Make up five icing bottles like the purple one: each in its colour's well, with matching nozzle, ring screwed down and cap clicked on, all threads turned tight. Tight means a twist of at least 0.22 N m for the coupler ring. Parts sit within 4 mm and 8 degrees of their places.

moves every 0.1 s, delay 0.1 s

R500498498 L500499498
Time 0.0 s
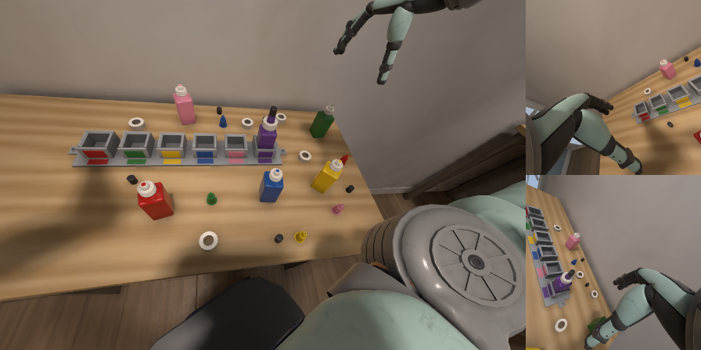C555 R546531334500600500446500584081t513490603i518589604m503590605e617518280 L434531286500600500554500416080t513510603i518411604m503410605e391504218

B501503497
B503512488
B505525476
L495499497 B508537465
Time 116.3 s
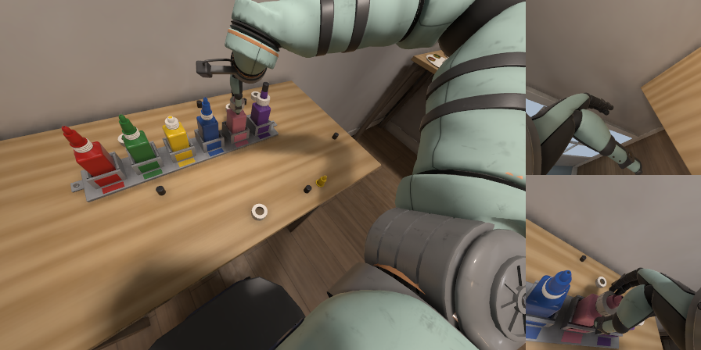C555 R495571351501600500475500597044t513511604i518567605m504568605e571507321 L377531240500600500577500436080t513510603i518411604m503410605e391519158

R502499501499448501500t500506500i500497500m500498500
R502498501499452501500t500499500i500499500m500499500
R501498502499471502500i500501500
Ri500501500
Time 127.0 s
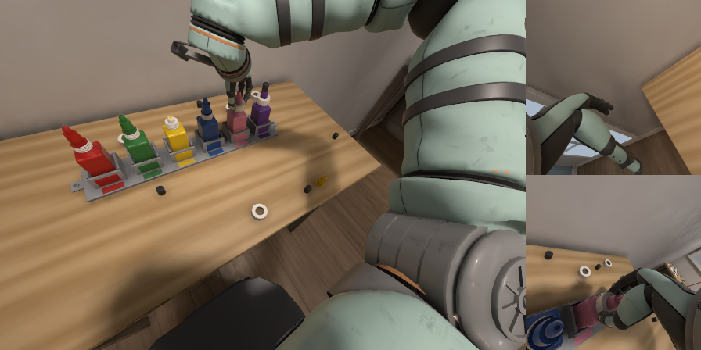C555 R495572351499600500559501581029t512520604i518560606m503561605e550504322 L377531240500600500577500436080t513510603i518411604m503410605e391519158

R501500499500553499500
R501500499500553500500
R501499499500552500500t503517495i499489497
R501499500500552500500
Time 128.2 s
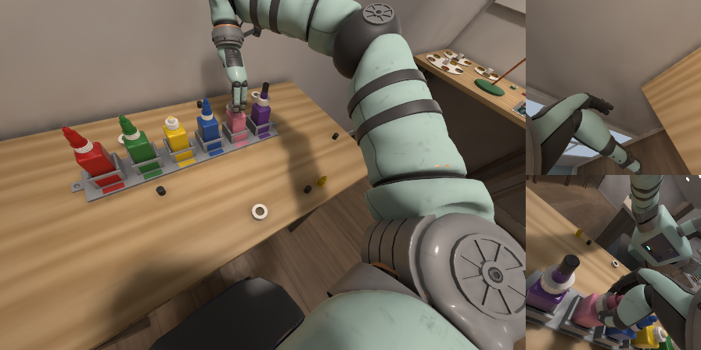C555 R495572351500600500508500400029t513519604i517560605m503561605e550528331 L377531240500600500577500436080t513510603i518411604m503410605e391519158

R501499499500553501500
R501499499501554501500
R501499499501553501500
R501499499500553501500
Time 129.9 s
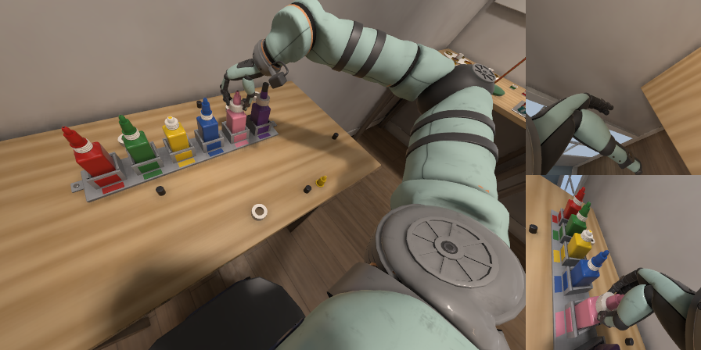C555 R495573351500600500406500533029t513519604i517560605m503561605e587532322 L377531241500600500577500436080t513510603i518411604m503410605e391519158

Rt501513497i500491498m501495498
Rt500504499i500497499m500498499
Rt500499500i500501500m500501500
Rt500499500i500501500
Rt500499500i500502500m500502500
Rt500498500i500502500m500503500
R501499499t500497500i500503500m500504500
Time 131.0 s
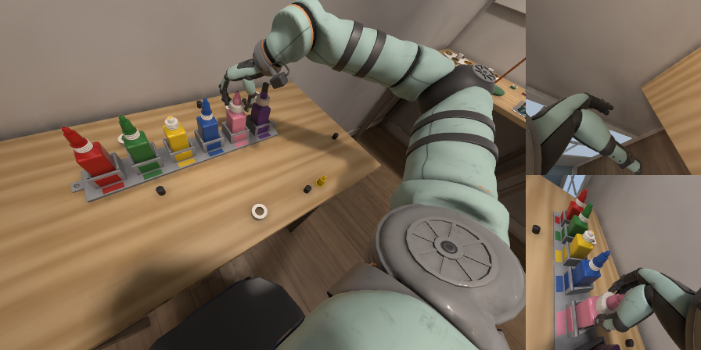C555 R495573351501600500402501520041t513513604i518566605m503566605e587533323 L377531241500600500577500436080t513510603i518411604m503410605e391519158

R500499500500449500500
R500498500500447501500t500498500m500501500
R500498500500446501500
R500499499501447500500
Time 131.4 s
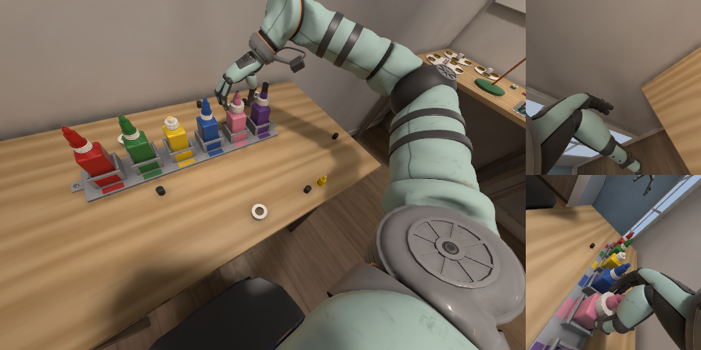C555 R495573351500600499417499444047t512510604i518569605m503569605e574536328 L377531241500600500577500436080t513510603i518411604m503410605e391519158

R500498498501447500500
R501498499501447500500
R501499499501447499500
R500499499501446499500
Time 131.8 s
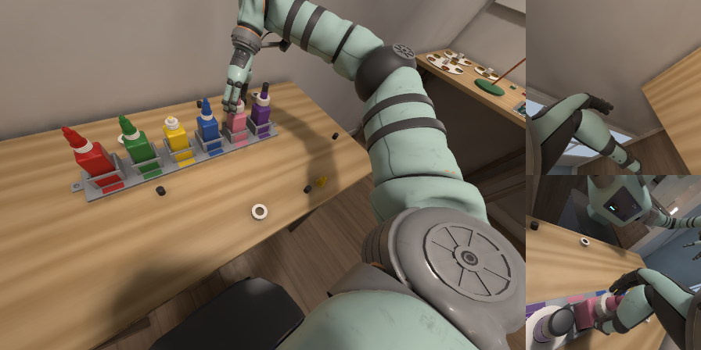C555 R495573351499600499473499404047t512510604i518569605m503569605e560534331 L377531240500600500577500436080t513510603i518411604m503410605e391519158

R500498499501446499500
R501498499502447499500
R502498499502447500500
R502498500501447499500
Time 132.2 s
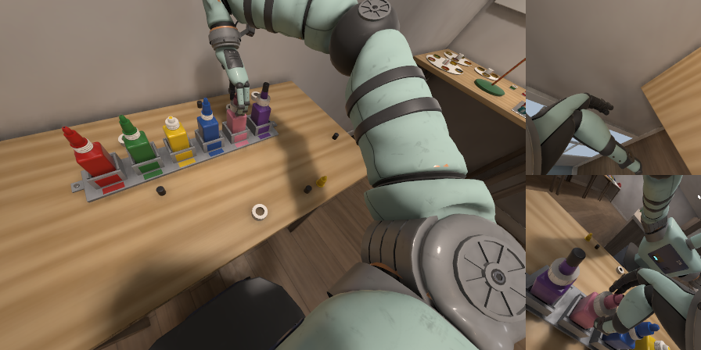C555 R495573351499600499560500420047t512510604i518569605m503569605e538519328 L377531240500600500577500436080t513510603i518411604m503410605e391519158

R503498500501447499500
R502499500501446500500
R502499500501446500500
R502498499501447500500
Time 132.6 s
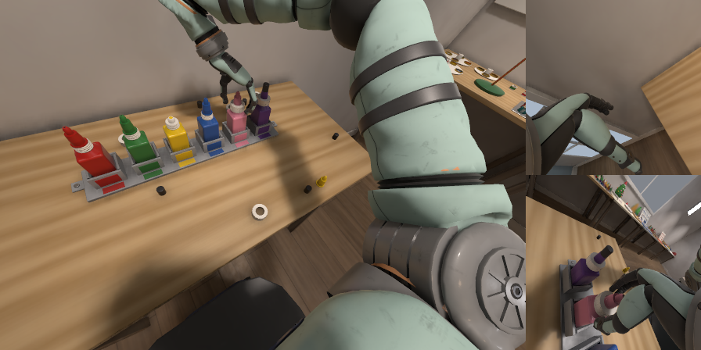C555 R495573351500600499599500489047t512510604i518569605m503569605e536510324 L377531240500600500577500436080t513510603i518411604m503410605e391519158

R502498499501448500500
R502499500500448500500
R501499500500448500500
R501498499500448501500e535499501
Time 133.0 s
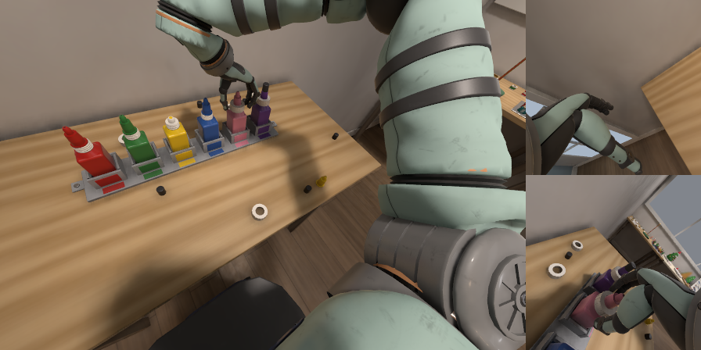C555 R495573351501600500576500565047t512510604i518569605m503569605e546504322 L377531240500600500577500436080t513510603i518411604m503410605e391519158

R502498499500448501500
R502499500500448500500
R502499500500448500500
R501499499499448501500t500503500i500497500m500497500
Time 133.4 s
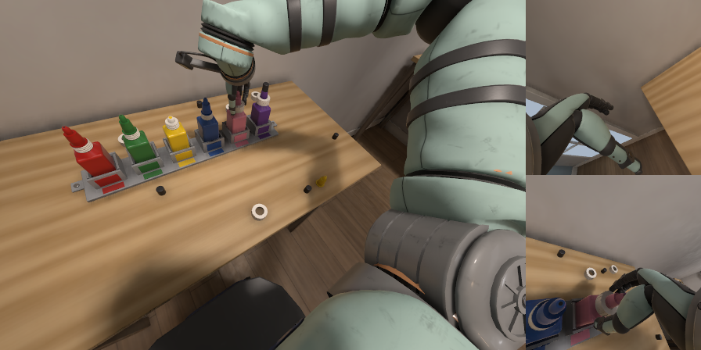C555 R495573351501600500505500600047t512510604i518569605m503569605e565507322 L377531240500600500577500436080t513510603i518411604m503410605e391519158

R501499499499448501500t500505500m500499500
R502499500499449501500t501513499i500492499m500496499
R502499501499448501500t500503500i500498500m500499500
R502498501499452501500t500498500i500501500m500499500
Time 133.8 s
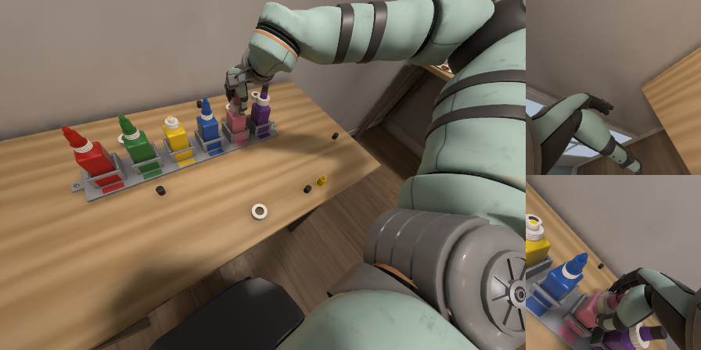C555 R495573350501600500431501573034t513518604i518564605m503566605e582514319 L377531241500600500577500436080t513510603i518411604m503410605e391519158

R502498501500471501500
R501498501500490501500
hold
Rt500502500i500497500m500497500
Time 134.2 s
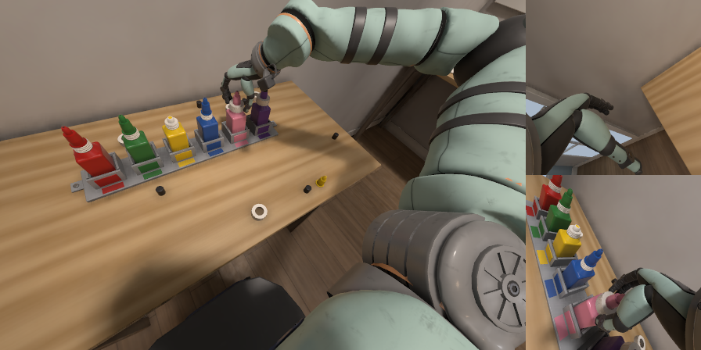C555 R495572351500600500415500552040t513513604i518566605m503566605e585516318 L377531241500600500577500436080t513510603i518411604m503410605e391519158

Rt500505500i500495500m500495500
Ri500495500
Rt500504500i500501500m500495500
Rt500503500i500502500m500495500
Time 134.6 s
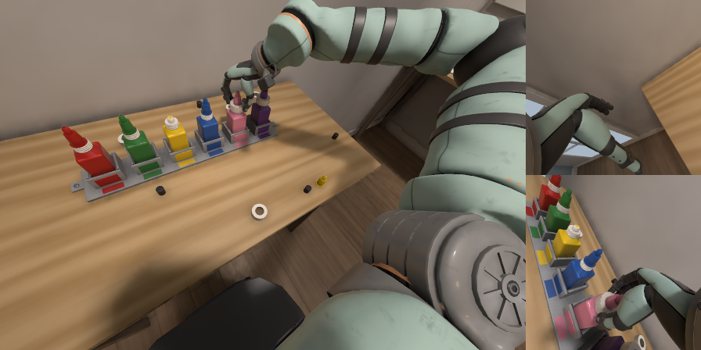C555 R495572351500600500415500553032t513517604i518563605m503561605e585516318 L377531241500600500577500436080t513510603i518411604m503410605e391519158

Rt500499500i500499500m500501500
Rt501511498i500491499m500497499
Rt502523493i499483496m500493497
R501499499500503500500t503531489i499479494m500489496
R501499499500520500500t502522493i499484496m500492498
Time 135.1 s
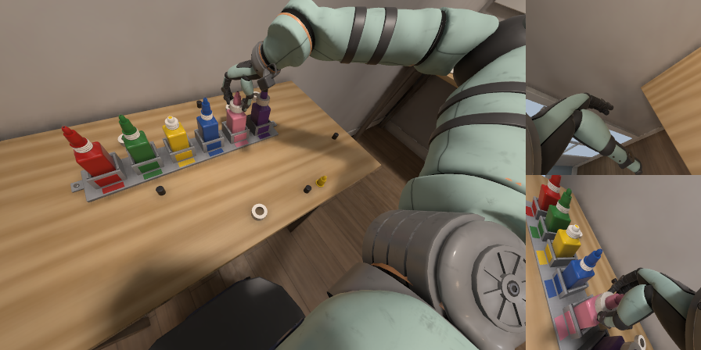C555 R495573351500600500415500553028t513520604i518561605m503560605e585516318 L377531241500600500577500436080t513510603i518411604m503410605e391519158

R500499498500538500500t502519494i500486496m501493498e484490504
R500499498500546500500t503522493i500484496m501492498
R500499499500548500500t503525491i499482495m501491497
R500499500500548500500t504528490i499480494m500490497
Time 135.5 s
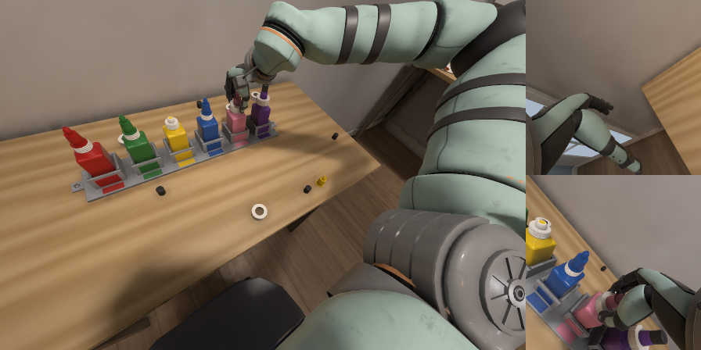C555 R495573351500600499448501586028t512520604i518561605m504560605e580512320 L377531241500600500577500436080t513510603i518411604m503410605e391519158

R500499499501546499500e456486507
R501499498501536499500
R501498498501524500500t505528489
R502499499500518500500
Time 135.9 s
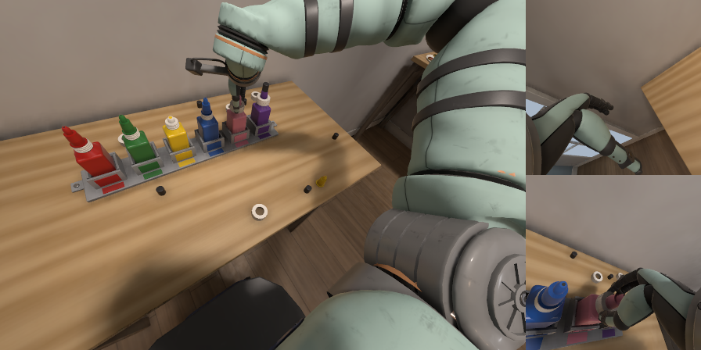C555 R495573351500600500511500599028t511520604i519561605m503560605e565507322 L377531241500600500577500436080t513510603i518411604m503410605e391519158

R502499499500517500500
R502499498500517499500
R502499498500518499500
R502499498500518500500t509527490m500488496
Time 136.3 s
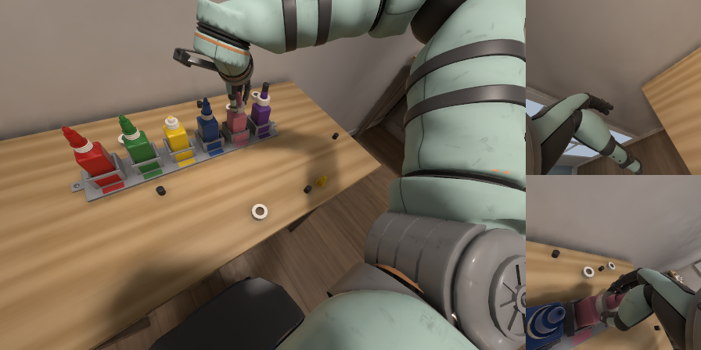C555 R495573351500600500539500592027t508521603i520560605m504561605e556505322 L377531240500600500577500436080t513510603i518411604m503410605e391519158

R503499498499518500500
R503499498499518500500t512527490
R503499498500517500500
R502499498500511500500t514528489i496480493
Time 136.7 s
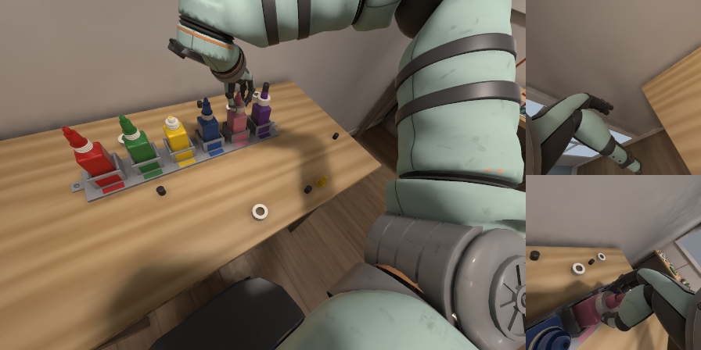C555 R495573350500600500559500581026t507521603i521560605m503560605e552505322 L377531240500600500577500436080t513510603i518411604m503410605e391519157

hold
Rt516528489m500490496
hold
Rt513522493i496484495m500493498
Rt505508499i498495499m500498500
Rt500499500i500501500m500501500
Rt500499500i500501500m500501500
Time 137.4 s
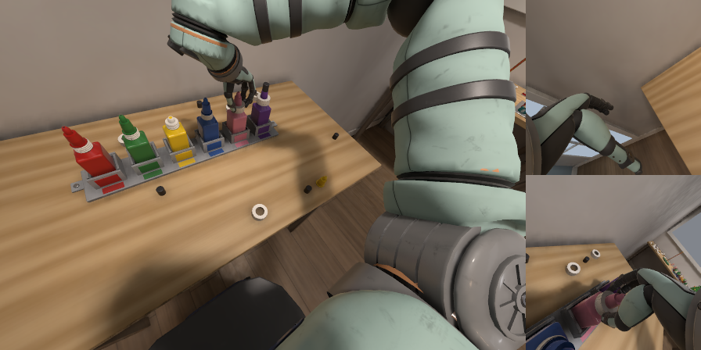C555 R495573350500600500566500575027t506521603i521561605m503560605e550505323 L377531240500600500577500436080t513510603i518411604m503410605e391519158

Rt500498500i500501500m501502500
Rt501498500i500501500m501503500
Rt502493500i500505500m500506500
Rt504490500i499510500m500508500
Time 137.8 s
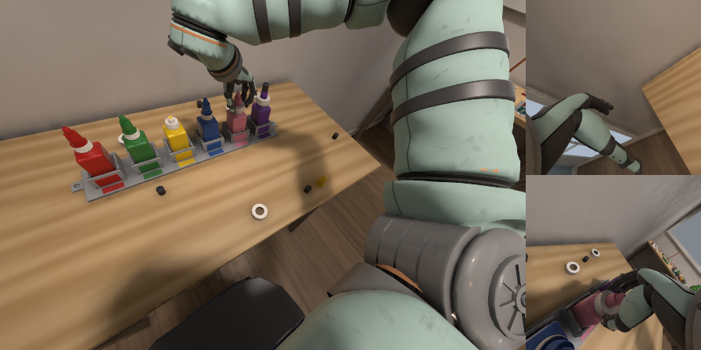C555 R495573350500600500567500575034t507517603i522564605m503564605e550505323 L377531240500600500577500436080t513510603i518411604m503410605e391519158

Rt505492501i497509500m500505500
Ri497503500
Ri497498500
Rt502500500
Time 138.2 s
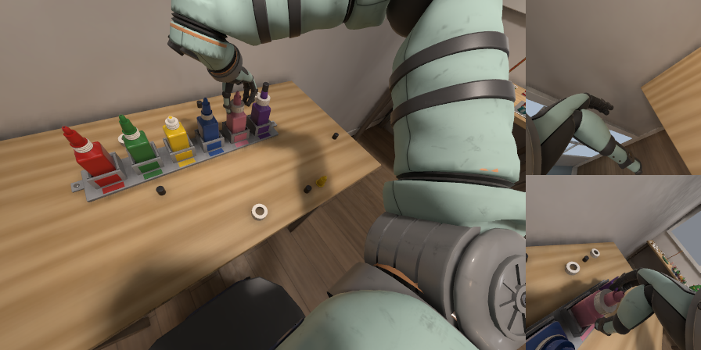C555 R495573350500600500567500574048t511509604i518570605m503569605e550505323 L377531240500600500577500436080t513510603i518411604m503410605e391519158

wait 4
R502498500
hold
R502499500
hold
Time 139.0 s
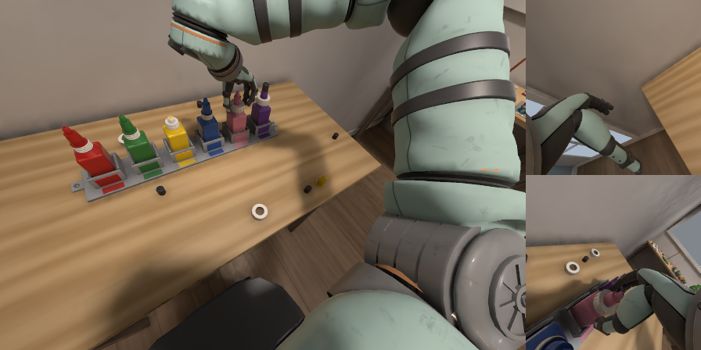C555 R495573350500600500567500575047t513510604i518570605m503569605e550505323 L377531240500600500577500436080t513510603i518411604m503410605e391519158

R501499500
R501497500
R501487500
R502475502500499500500
R504466507500495500500
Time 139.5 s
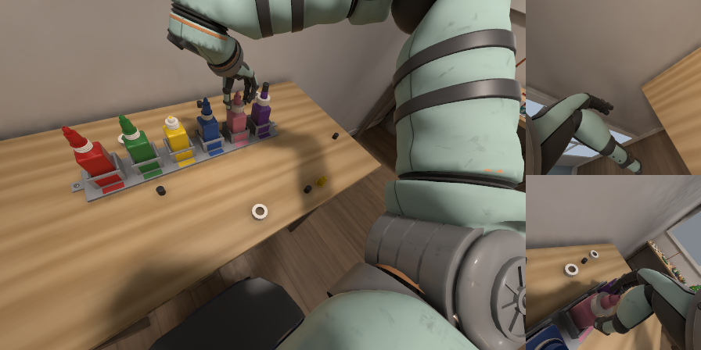C555 R495569351500600500566500575047t513510604i518570605m503569605e550504322 L377531240500600500577500436080t513510603i518411604m503410605e391519158

R505464514500492500500
R507476522500488500500
R509491529500485500500
R510506533500483501500
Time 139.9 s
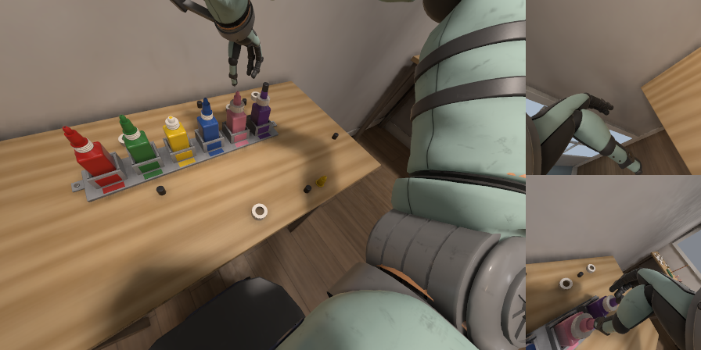C555 R498558361500600499552500585047t513510604i518570605m503569605e557500320 L377531240500600500577500436080t513510603i518411604m503410605e391519158

R510516534501482501500
R511522534501482500500
R511526534501482500500
R510529534501482501500
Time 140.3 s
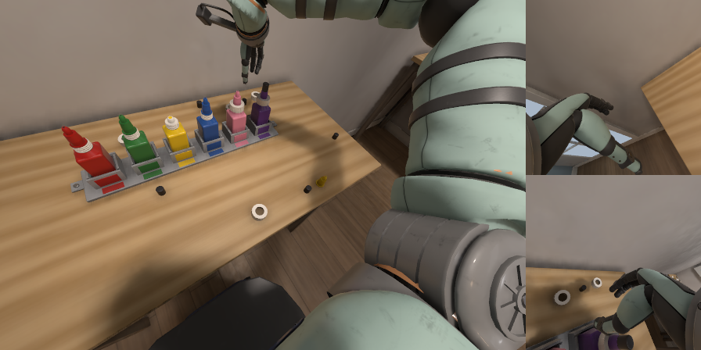C555 R502567376501600499527500596047t513510604i518569605m503569605e564509323 L377531240500600500577500436080t513510603i518411604m503410605e391519158

R510529534501482501500
R510529534501481501500
R510530533500481501500
R509529532500483501500
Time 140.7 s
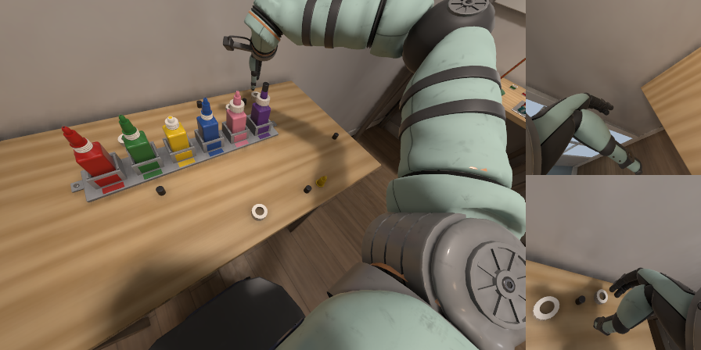C555 R506580391500600499499501600047t513510604i518569605m503569605e567519326 L377531240500600500577500436080t513510603i518411604m503410605e391519158

R509526530501484501500
R507520523501487501500
R505514515501491501500
R502506507
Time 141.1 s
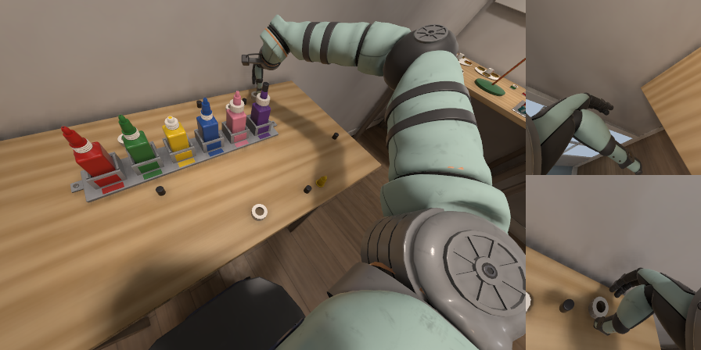C555 R509590402500600500479500598047t513510604i518569605m503569605e567526329 L377531240500600500577500436080t513510603i518411604m503410605e391519157

R501501502501499500500
hold
hold
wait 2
R500499498
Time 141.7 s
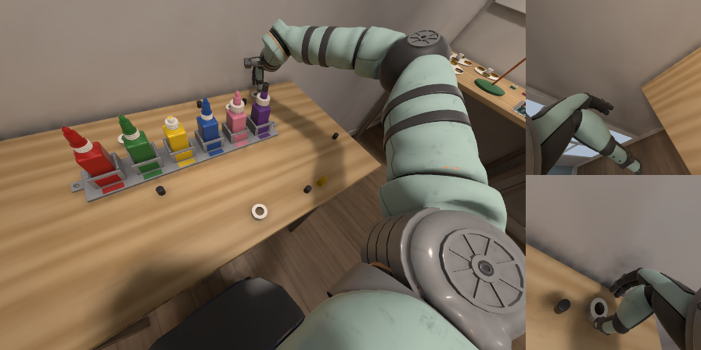C555 R509591403500600500478500598047t513510604i518569605m503569605e566527329 L377531240500600500577500436080t513510603i518411604m503410605e391519158

hold
R500498498
hold
hold
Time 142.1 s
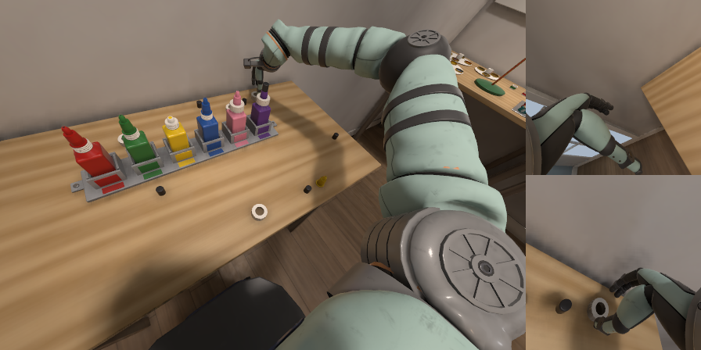C555 R509591402500600500478500598047t513510604i518569605m503569605e566527329 L377531240500600500577500436080t513510603i518411604m503410605e391519158

hold
R501506499499500500500
R502514499t500503500i500497500m500498500
R501516499t500509500i500492500m500492500
R501513499t500512500i500488500m500488500
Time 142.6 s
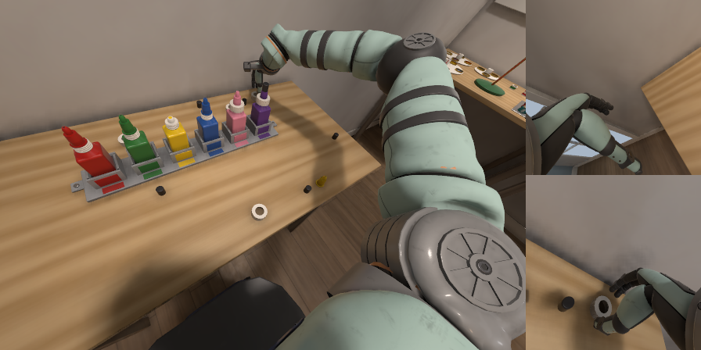C555 R509595402500600499478501598044t513511604i518568605m503568605e566529330 L377531240500600500577500436080t513510603i518411604m503410605e391519158

R501507499t500505500i500494500m500494500
Rt500504500m500500499
Rt501511498i500495499m500499499
Rt502519495i500490497m500496498
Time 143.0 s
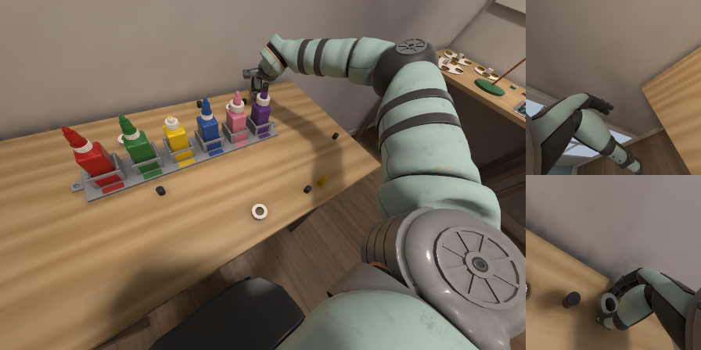C555 R509598402500600499478501598032t513517605i518561606m503561605e565530330 L377531240500600500577500436080t513510603i518411604m503410605e391519158

Rt502517496
Rt501518496i499487497m501492499
hold
Rt501517495
R501497498
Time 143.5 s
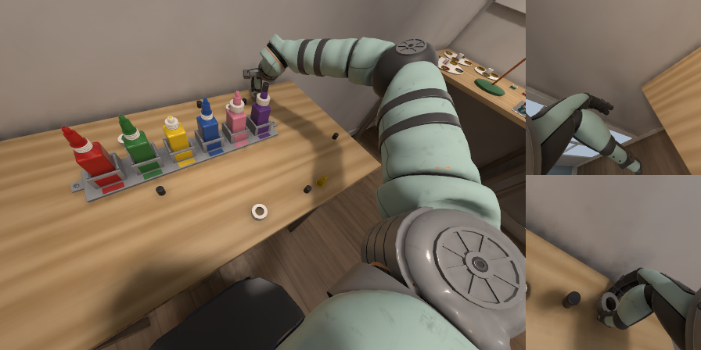C555 R509598402500600499478501598029t513519604i518560605m504561605e565530330 L377531240500600500577500436080t513510603i518411604m503410605e391519158

R499487496500499500500
R497475492501497500500
R493465483501494500500
R488459474500491500500
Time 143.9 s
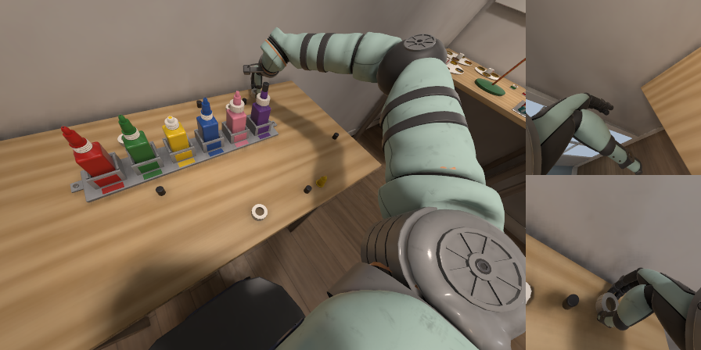C555 R508591400500600500475500597029t513519604i518560605m504561605e569525328 L377531240500600500577500436080t513510603i518411604m503410605e391519157

R484460467500489500500
R482465462499487500500
R482468460499486500500e507484492
R481470459499485500500e506485492
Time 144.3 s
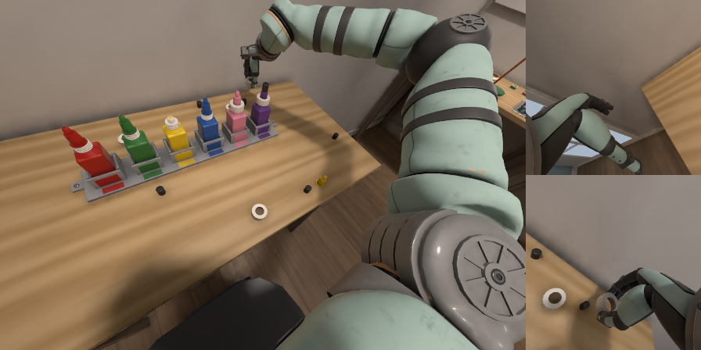C555 R501575386500600501459499591029t513519604i518560605m504561605e574517324 L377531240500600500577500436080t513510603i518411604m503410605e391519158

R480471457499484500500e504488494
R480471457499485500500e502489495
R479471457500485500500e498489496
R479473456499484500500e498490496
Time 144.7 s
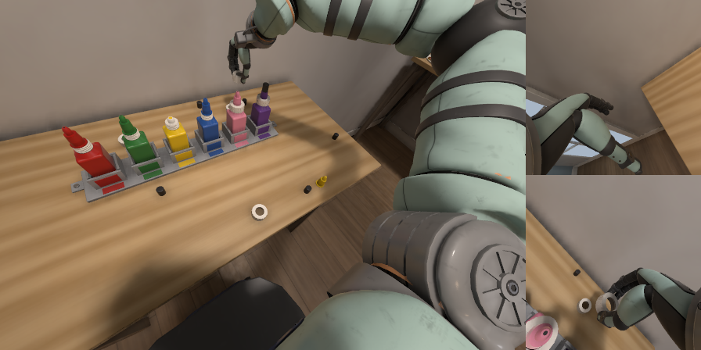C555 R492563368500600501439500579029t513519604i518560605m504561605e576512321 L377531241500600500577500436080t513510603i518411604m503410605e391519158

R479475456499484500500e495490497
R479478456499484500500
R480487458499485500500
R483497464499487500500
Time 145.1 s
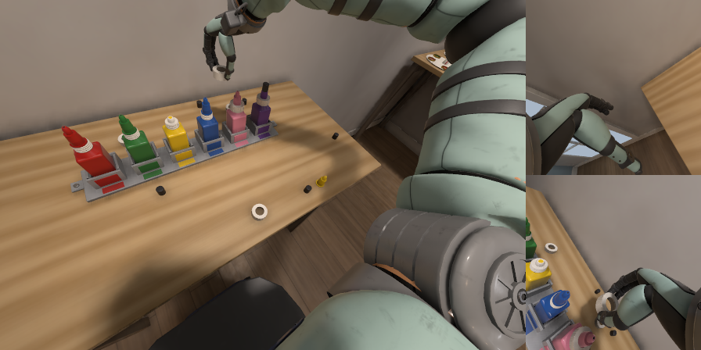C555 R484554351500600501424500565029t513519604i518560605m504561605e575509320 L377531241500600500577500436080t513510603i518411604m503410605e391519158

R489508476499491501500
R495514487499495501500
R499510495
hold
